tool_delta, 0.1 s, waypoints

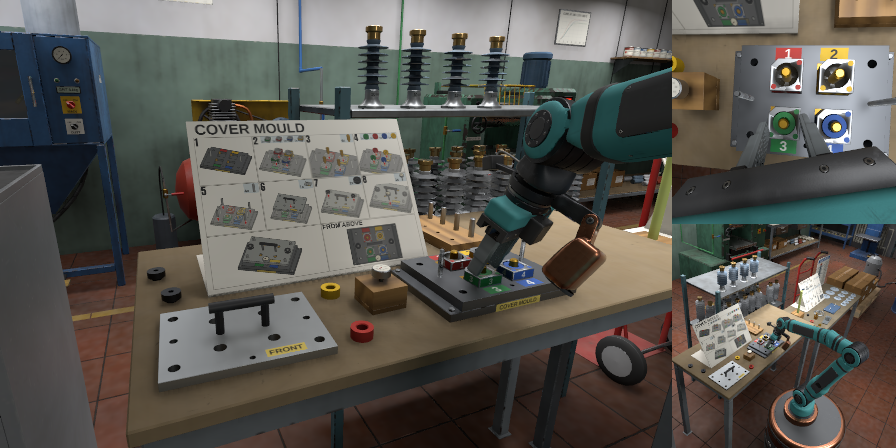R 241 253 615, -25 91 32, 78 0 62, 42. Base. Camera 315, 0 30 95, 100 -1 0

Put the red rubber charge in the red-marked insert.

R507486481500500500500 B500500500
